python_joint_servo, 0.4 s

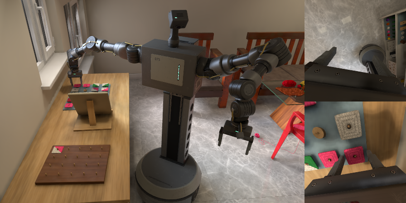R joints 78 101 -134 45 -46 38 14, 30 -874 33, 0 0 -100, 57 -82 0, 68. L joints -34 130 17 110 -56 23 135, 447 481 229, 0 0 -100, 0 -100 0, 110. Torso joints 718. Base. Camera 1340 531 947, -76 -40 -51, -47 88 1
right.servo_j([1.370, 1.760, -2.339, 0.779, -0.799, 0.660, 0.237])
right.gripper.move(0.068)
left.servo_j([-0.587, 2.275, 0.292, 1.927, -0.981, 0.395, 2.362])
left.gripper.move(0.110)
torso.move(0.718)
base.move(0.000, 0.000, 0.000)

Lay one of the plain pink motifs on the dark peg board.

right.servo_j([1.382, 1.756, -2.366, 0.780, -0.781, 0.665, 0.253])
right.gripper.move(0.041)
